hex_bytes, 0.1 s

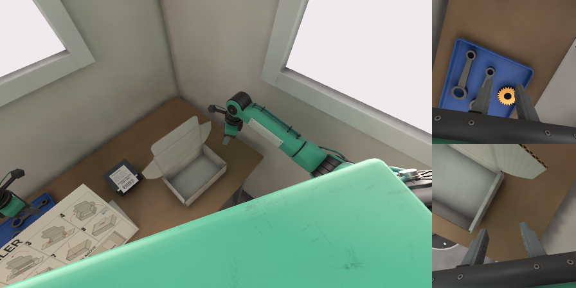R 45 687 489, -18 98 2, 10 0 99, 51. L -689 730 186, 0 100 5, 88 2 -47, 35. Base. Camera 1654, 0 84 55, 100 0 0

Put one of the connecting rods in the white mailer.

8047FE80080080080089D6EC78189A7F17DA8A7AEB800800800
